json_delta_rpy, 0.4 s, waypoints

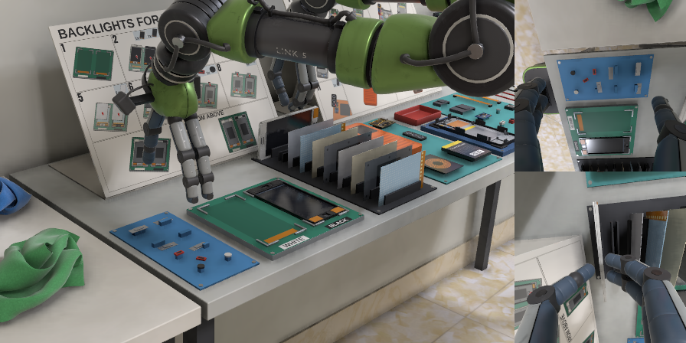R 615 -99 906, 0 0 -100, -100 0 0, 13, tips 0 -16 145, 12 14 147, -12 15 146. L 431 319 934, -1 0 -100, 99 -15 -1, 126, tips 0 75 145, 12 -74 147, -12 -74 147. Base. Camera -379 924 1366, 67 -63 -39, -68 -73 3

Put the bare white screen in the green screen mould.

{"right": {"position": {"x": -1.6, "y": 2.9, "z": -22.6}, "rotation": {"roll": 0.5, "pitch": 0.1, "yaw": 0.0}, "thumb": {"thumb_x": 0.0, "thumb_y": -0.3, "thumb_z": 0.1}, "index": {"index_x": 0.0, "index_y": -0.1, "index_z": 0.0}, "middle": {"middle_x": 0.0, "middle_y": 0.1, "middle_z": 0.0}}, "left": {"position": {"x": 0.1, "y": 0.0, "z": 0.0}}, "base": {"forward": 0.1, "left": 0.0, "turn_left": 0.0}}
